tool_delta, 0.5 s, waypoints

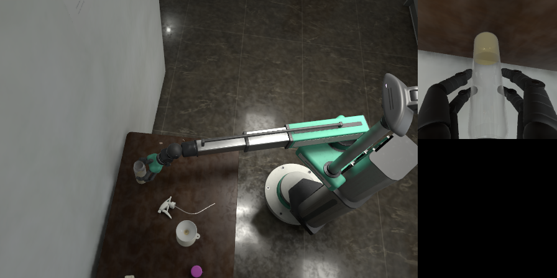R -245 1541 543, -71 67 -21, 28 0 -96, 45, tips 19 -31 146, 18 30 146, -18 26 146, -18 -27 146. Camera 1667, 6 90 43, 100 -6 0

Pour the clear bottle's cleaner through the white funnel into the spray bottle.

R458500462500501500485t500518495i500474492m500478493r500523492
